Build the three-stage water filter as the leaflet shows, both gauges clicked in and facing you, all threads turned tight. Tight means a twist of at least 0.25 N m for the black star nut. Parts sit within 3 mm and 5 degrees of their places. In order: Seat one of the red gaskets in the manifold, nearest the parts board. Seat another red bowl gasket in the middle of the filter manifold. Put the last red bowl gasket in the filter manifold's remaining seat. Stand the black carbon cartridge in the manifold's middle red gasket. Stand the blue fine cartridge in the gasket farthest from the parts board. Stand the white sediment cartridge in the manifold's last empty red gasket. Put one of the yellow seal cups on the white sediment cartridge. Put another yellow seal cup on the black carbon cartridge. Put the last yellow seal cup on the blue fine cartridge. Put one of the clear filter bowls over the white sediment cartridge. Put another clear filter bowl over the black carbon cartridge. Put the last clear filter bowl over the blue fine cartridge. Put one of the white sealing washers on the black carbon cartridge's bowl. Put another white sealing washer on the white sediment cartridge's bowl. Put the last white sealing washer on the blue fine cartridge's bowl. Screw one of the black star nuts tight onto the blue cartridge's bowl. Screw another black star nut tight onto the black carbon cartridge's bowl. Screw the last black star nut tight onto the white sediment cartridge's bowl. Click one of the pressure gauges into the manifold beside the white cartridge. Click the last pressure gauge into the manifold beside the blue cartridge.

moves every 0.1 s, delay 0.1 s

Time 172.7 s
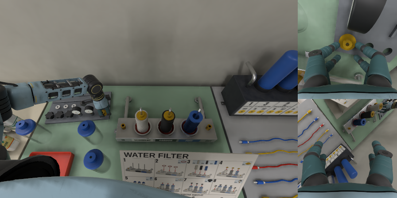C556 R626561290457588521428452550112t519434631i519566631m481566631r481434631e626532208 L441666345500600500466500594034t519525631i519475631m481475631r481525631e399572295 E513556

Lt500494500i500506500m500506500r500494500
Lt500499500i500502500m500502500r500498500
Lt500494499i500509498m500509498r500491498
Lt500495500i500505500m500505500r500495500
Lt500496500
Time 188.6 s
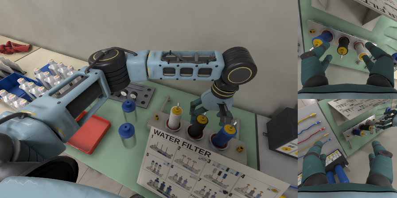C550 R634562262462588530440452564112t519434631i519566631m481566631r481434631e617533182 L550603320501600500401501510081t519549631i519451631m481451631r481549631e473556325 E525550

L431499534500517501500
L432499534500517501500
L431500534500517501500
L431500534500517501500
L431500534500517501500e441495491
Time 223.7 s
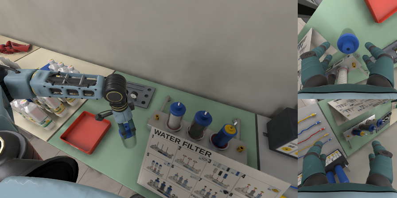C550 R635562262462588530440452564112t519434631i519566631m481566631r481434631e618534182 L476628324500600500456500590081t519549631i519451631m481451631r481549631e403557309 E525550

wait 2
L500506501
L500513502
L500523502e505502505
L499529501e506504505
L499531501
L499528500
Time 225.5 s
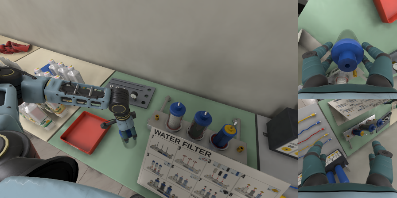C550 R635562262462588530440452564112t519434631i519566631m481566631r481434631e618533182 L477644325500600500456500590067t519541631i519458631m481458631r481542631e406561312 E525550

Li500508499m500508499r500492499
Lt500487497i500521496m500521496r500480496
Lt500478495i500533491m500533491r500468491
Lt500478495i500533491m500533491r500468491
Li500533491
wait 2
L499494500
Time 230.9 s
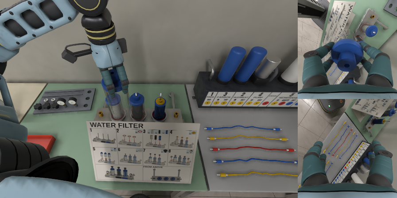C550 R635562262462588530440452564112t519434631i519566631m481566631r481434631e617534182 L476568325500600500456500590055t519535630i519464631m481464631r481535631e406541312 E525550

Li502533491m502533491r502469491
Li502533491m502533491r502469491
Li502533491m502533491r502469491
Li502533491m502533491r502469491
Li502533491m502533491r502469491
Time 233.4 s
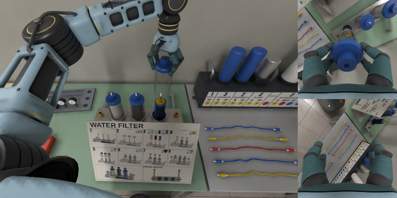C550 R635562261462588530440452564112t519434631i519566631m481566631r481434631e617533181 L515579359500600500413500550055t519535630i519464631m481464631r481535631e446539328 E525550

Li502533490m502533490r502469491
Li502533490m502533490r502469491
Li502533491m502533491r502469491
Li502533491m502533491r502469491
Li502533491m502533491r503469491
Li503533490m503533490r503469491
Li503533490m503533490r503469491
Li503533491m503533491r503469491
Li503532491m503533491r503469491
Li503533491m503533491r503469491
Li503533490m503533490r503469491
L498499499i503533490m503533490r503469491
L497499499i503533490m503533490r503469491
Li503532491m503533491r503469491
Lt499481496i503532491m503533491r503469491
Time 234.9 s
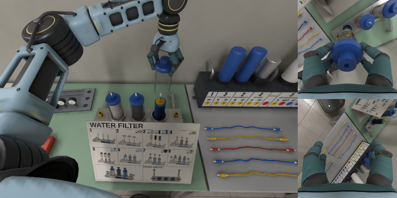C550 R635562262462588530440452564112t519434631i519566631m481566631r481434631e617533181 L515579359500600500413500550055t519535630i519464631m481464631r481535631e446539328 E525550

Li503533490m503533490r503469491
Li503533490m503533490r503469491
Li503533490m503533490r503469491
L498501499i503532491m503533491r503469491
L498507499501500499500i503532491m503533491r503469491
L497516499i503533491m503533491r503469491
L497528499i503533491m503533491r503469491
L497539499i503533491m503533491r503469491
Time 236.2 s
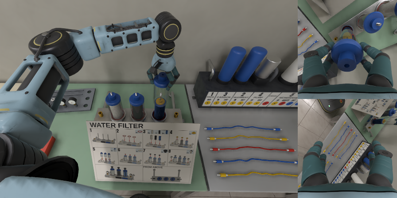C550 R635562262462588530440452564112t519434631i519566631m481566631r481434631e617533181 L515600359501600501413500550055t519535630i519464631m481464631r481535631e443548328 E525550

L498541499i503532491m503533491r503469491
L499532499i503532491m503533491r503469491
L499524499i503533491m503533491r503469491
L498518499i503533491m503533491r503469491
L498513499i503533491m503533491r503469491
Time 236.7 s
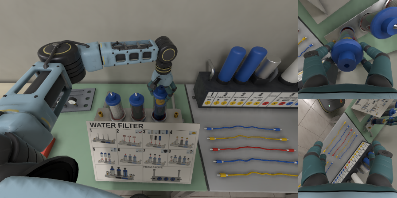C550 R635562261462588530440452564112t519434631i519566631m481566631r481434631e617533181 L515617359501600501413500550055t519535630i519464631m481464631r481535631e444555328 E525550

L498508499i503532491m503533491r503469491
Li503532491m503533491r503469491
Li503533491m503533491r503469491
Li503533491m503533491r503469491
Li503533491m503533491r503469491
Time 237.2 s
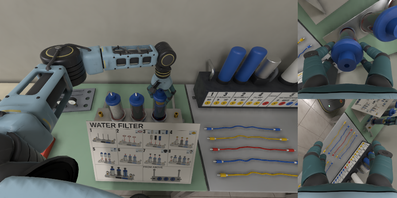C550 R635562262462588530440452564112t519434631i519566631m481566631r481434631e617533181 L514621359501600501413500550055t519535630i519464631m481464631r481535631e444556328 E525550

Li503532491m503533491r503469491
L499504500i503532491m503533491r503469491
L499510500i503533491m503533491r503469491
L499515500i503533491m503533491r503469491
L498516499i503533491m503533491r503469491
L498515499i503532491m503533491r503469491
L498513499i503532491m503533491r503469491
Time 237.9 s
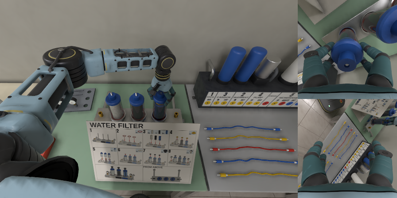C550 R635562262462588530440452564112t519434631i519566631m481566631r481434631e617533181 L515625359501600501413500550055t519535630i519464631m481464631r481535631e444558328 E525550

L499509499i503533491m503533491r503469491
Li503533491m503533491r503469491
Li503533491m503533491r503469491
Li503532491m503533491r503469491
Lt499481497i503532491m503533491r503469491
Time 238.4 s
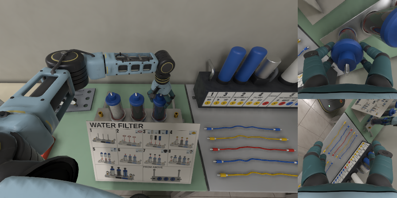C550 R635562262462588530440452564112t519434631i519566631m481566631r481434631e617533181 L515629359501600501413500550055t519535630i519464631m481464631r481535631e445560328 E525550

Li503533491m503533491r503469491
L498500499t499487498i502522495m502522495r502479495
Lt500497500i501505500m501505500r501495500
Lt500501500i500498500m500498500r500501500
Lt500503500i500496500m500496500r500503500
Lt500507500i500494500m500494500r500506500
Lt500510500i500491500m500492500r500509500
Lt500507500i500494500m500494500
Li500497500m500497500r500504500
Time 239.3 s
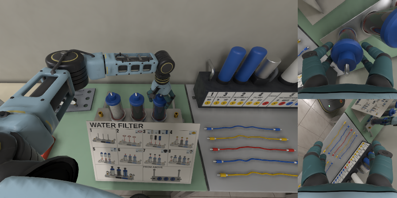C550 R635562262462588530440452564112t519434631i519566631m481566631r481434631e617533181 L514629359501600501413500550069t519542631i519457631m481457631r481541631e444560328 E525550

Lr500501500
Li500501500
Lt499500500
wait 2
L499495500
L499489500e501493501
L499481500e499489501
L498474499t500493500i500506500m500506500r500494500
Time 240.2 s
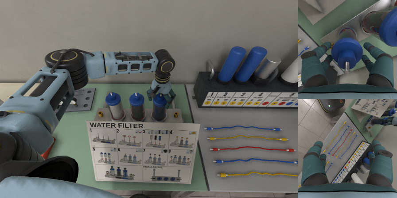C550 R635562262462588530440452564112t519434631i519566631m481566631r481434631e617533181 L515627359501600501413500550074t518545631i519455631m481455631r481545631e444560328 E525550

L498465499t500487500i500512500m500512500r500488500
L499457499t500487500i500512500m500512500r500488500
L499454499t500488500i500512500m500512500r500488500
L499455500t500490500i500512500m500512500r500488500
L498463499t500495500i500505500m500505500r500495500
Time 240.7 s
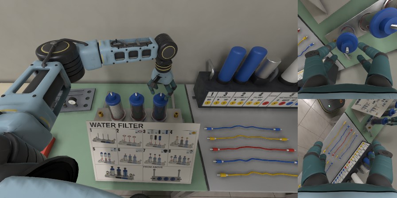C550 R635562262462588530440452564112t519434631i519566631m481566631r481434631e617533181 L515612359501600501413500550046t518530631i519468631m481468631r481532631e443553328 E525550

L498473499t500496500i500506500m500505500r500495500
L498484499t500497500i500505499m500505499r500495499
Lt500490498i500515496m500516496r500485496
Lt500496499i500507498m500507498r500493498
Lt500502501i500498501m500498501r500501501
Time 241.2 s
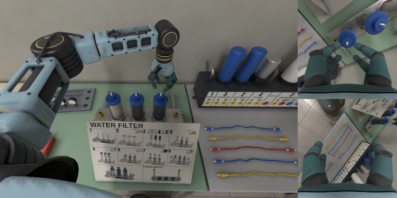C550 R635562262462588530440452564112t519434631i519566631m481566631r481434631e617533181 L514603359501600501413500550024t518521630i519480630m481480630r481520630e443550328 E525550

Lr500506502
hold
B500504504
Lm500499500 B499517514
B497531526
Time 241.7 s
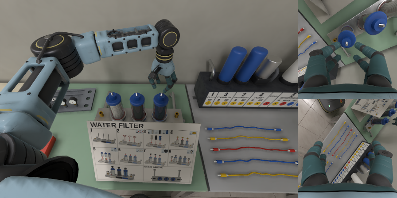C550 R635562262462587530440452564112t519434631i519566631m481566631r481434631e616533181 L514603359501600501413500550032t518524631i519476631m481476631r481524631e443550329 E525550

B495540533
B496538532
L496499500 B498527522
B500513511
B505512510
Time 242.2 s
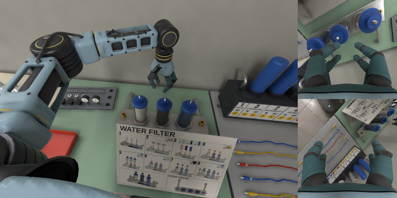C551 R636560261463588529439453564112t519434631i519566631m481566631r481434631e622533179 L516603358502600500413502550033t518525631i519476631m481475631r481524631e448549326 E525550

B513524518
B519537527
B520542531
B517538528
B512526519
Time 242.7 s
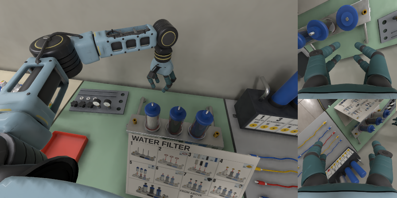C550 R633562262462588529440453564112t519434631i519566631m481566631r481434631e618533178 L513603359501600500413501550033t518525631i519476631m481475631r481524631e444550327 E525550

hold
hold
hold
hold
hold
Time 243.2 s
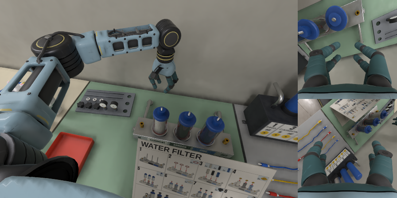C550 R635563262462587531440451564112t519434631i519566631m481566631r481434631e615533183 L514602359500600502414499550033t518525631i519476631m481475631r481524631e441549331 E525550

hold
hold
hold
hold
hold
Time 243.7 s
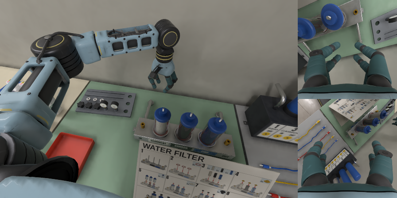C550 R635562261462588530440452564112t519434631i519566631m481566631r481434631e618533181 L515603358501600501413501550033t518525631i519476631m481475631r481524631e444549328 E525550

hold
hold
hold
L491499502501498499500
L483499505502496499500
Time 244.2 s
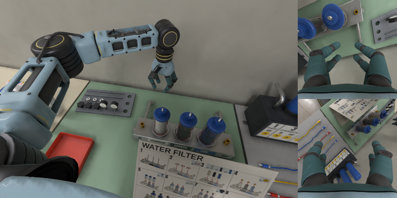C550 R635562262462588530440452564112t519434631i519566631m481566631r481434631e617533181 L514603359501600501413500550033t518525631i519476631m481475631r481524631e443549328 E525550

L468499511503493499500
L454499517504490498500
L443499522505487498500
L436499524506485497500
L433499524506485498500e451499481
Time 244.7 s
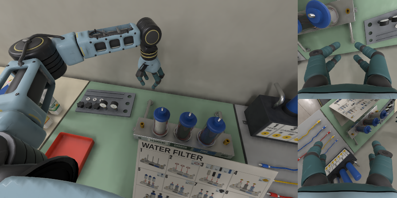C550 R635562262462588530440452564112t519434631i519566631m481566631r481434631e617533181 L499602365503600506408500539033t518525631i519476631m481475631r481524631e431550326 E525550

L432499525506485498500e453498479
L432498525506484498500
L432499525507484499500
L432498525507484499500
L432499524507484500500
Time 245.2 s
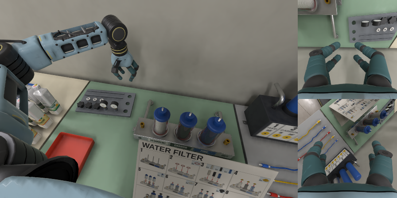C550 R635562262462588530440452564112t519434631i519566631m481566631r481434631e617533182 L472602375504599516402501518033t518525631i519476631m481475631r481524631e413550318 E525550

L432499524507484500500
L432499524507484500500
L433499525507484501500
L433499524507484501500
L433503524507484501500
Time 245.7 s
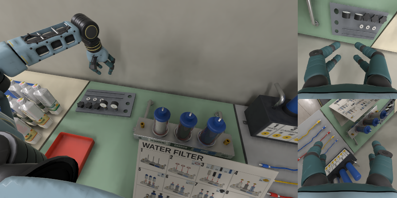C550 R635562262462588530440452564112t519434631i519566631m481566631r481434631e618533182 L445602385499597525400501496033t518525631i519476631m481475631r481524631e402551309 E525550

L434509523507484501500
L438520522507485502500
L443532520507487502500
L454545516506489502500
L465556512505492501500e503507505
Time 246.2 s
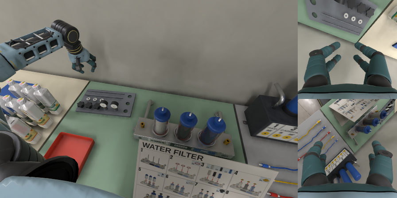C550 R635562262462588530440452564112t519434631i519566631m481566631r481434631e618534182 L420609394492594533403500475033t518525631i519476631m481475631r481524631e398552304 E525550

L478564507503494501500
L487569504
L494571501
L498572499
L501568498
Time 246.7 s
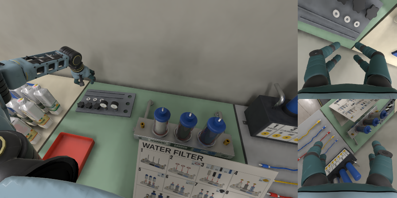C550 R635562262462588530440452564112t519434631i519566631m481566631r481434631e618533182 L411635397488593535405500469033t518525631i519476631m481475631r481524631e401557307 E525550

L502563498
L502550498
L502537498
L502522498
hold
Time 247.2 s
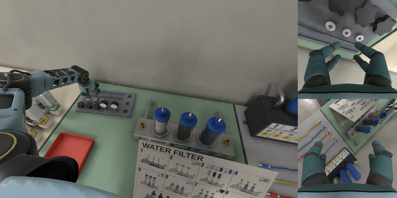C550 R635562262462588530440452564112t519434631i519566631m481566631r481434631e618533181 L411656397488593535405500469033t518525631i519476631m481475631r481524631e409566312 E525550

hold
hold
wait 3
L501499499
hold
L501499499
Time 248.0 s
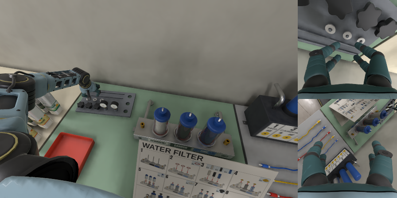C550 R635562262462588530440452564112t519434631i519566631m481566631r481434631e618533181 L412659397489593535405500469033t518525631i519476631m481475631r481524631e410568313 E525550

hold
hold
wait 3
L500506499
L499512498
L499518498
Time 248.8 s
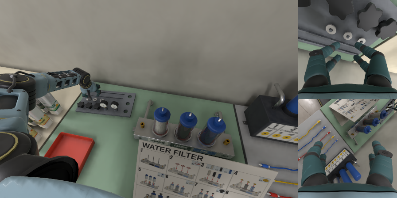C550 R635562262462588530440452564112t519434631i519566631m481566631r481434631e618533182 L412660397489593535405500469033t518525631i519476631m481475631r481524631e410568313 E525550

L499519499
L500518499
L500514499
hold
hold
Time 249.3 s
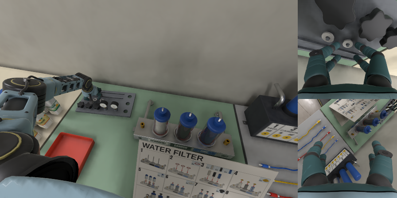C550 R635562262462588530440452564112t519434631i519566631m481566631r481434631e618533181 L412667397489593535405500469033t518525631i519476631m481475631r481524631e414572314 E525550

L499501499
Lt500494500i500506500m500505500r500495500
hold
Lt500494500m500505500r500495500
Lt500495500i500506500m500505500r500495500
Lt500498499i500503499m500502499r500499499
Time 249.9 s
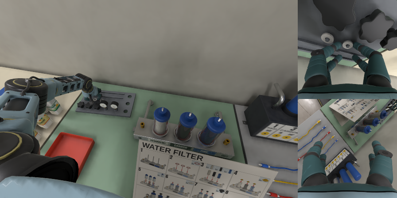C550 R635562262462588530440452564112t519434631i519566631m481566631r481434631e618533182 L412667397489593535405500469024t518519632i519479632m481480631r481520631e414573314 E525550

Lt500494498i500510497m500508498r500492498
Lt500490496i500516494m500513495r500487495
Lt500489496i500518493m500515494r500485494
Lt500491497i500515495m500509497r500491497
Lt500493497i500513495m500502499r500498499
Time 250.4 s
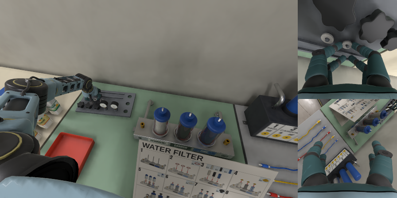C550 R635562262462588530440452564112t519434631i519566631m481566631r481434631e618533182 L412667397489593535405500469018t518516630i519482631m481489628r481510628e415573314 E525550

Lt500496499i500508498m500496502r500504502
Lt500497499i500507498m500495502r500505502
hold
hold
L500494499
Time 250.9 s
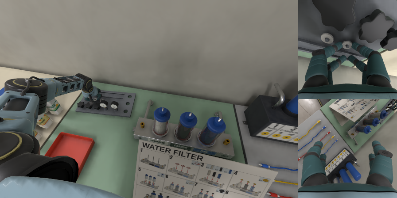C550 R635562262462588530440452564112t519434631i519566631m481566631r481434631e618533182 L412667397489593535405500469018t518516631i519482631m481489629r481511629e414573314 E525550

L500487499e493488500
L500475499
L500464499
L500451499t500495499i500508498m500501500r500499500
L500441499t500494498i500510497m500503499r500498499
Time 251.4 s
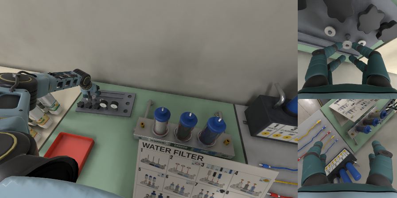C550 R635562262462588530440452564112t519434631i519566631m481566631r481434631e618533181 L412659397488593535405500469018t518517631i519482631m481488629r481511629e411568313 E525550

L499433499t500493497i500511496m500504498r500496498
L499430499t500492497i500513495m500505498r500495498
L501428498t500491497i500515495m500505498r500494498
L505428497t500490497i500516494m500505498r500494498
L512430494500501500500r500496498
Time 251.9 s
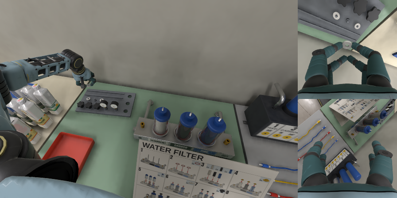C550 R635562262462588530440452564112t519434631i519566631m481566631r481434631e618534182 L412632397489593536405500469017t518516630i519483631m481493627r481507627e401557307 E525550

L521433489
L532441483500502500500
L543451478500502500500
L552464474500503500500
L558475471499504500500
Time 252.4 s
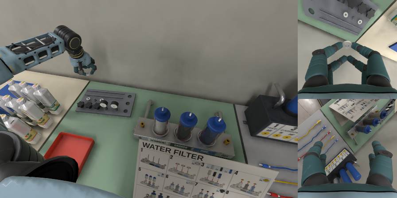C550 R635562262462588530440452564112t519434631i519566631m481566631r481434631e618534182 L424608391489593536404500471017t518516630i519483631m481493627r481506627e397552303 E525550

L562486469499504500500e506496508
L563493468499504500500e509497511
L564498468499504500500e513497515
L564500467499504500500e516499518
L565500467500504499500e519500521
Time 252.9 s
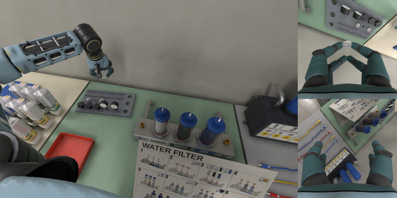C550 R635563262462588530440452564112t519434631i519566631m481566631r481434631e618534182 L449604380490593536403499476017t518516630i519483631m481493627r481506627e399552305 E525550

L565500467500504499500e524500523
L564500467500504499500e528500524
L564500467499504499500e533499526
L564500467499504500500t500492497i500514495m500502499r500498500e536499527
L563499468499504500500t500491497i500516494m500504499r500497499
